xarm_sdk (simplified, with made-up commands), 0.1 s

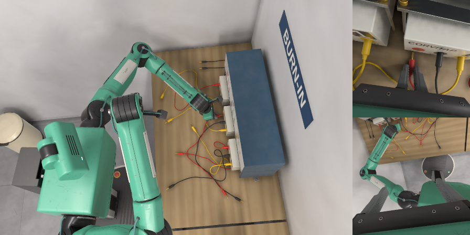R 313 146 650, -3 26 -97, 11 -96 -26, 110. L 588 429 18, 42 4 -91, 12 -99 1, 12. Base. Camera 529 -247 1611, -9 38 -92, 100 5 -8
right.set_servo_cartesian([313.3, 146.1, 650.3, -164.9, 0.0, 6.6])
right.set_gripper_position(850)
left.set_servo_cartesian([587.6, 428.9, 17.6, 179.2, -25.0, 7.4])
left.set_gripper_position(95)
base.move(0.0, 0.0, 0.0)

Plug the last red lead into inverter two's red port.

right.set_servo_cartesian([314.1, 146.6, 650.1, -164.9, 0.0, 6.6])
left.set_servo_cartesian([588.9, 429.4, 15.1, 179.2, -24.9, 7.4])
left.set_gripper_position(0)
